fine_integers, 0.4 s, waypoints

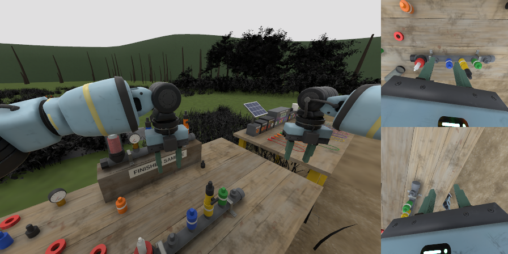R 602 -381 230, 0 -1 -100, -32 -95 1, 45. L 537 65 245, 1 -1 -100, 38 -93 1, 46. Base. Camera 217 0 500, 93 0 -37, 0 -100 0
60206,-38119,22969,30878,-5087,-30,4507,53654,6495,24510,30754,6018,56,4627,0,0,0

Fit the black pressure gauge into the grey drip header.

60183,-38142,22941,30874,-5089,-30,4507,55512,20481,21726,30030,9092,38,7376,-16,-2,0
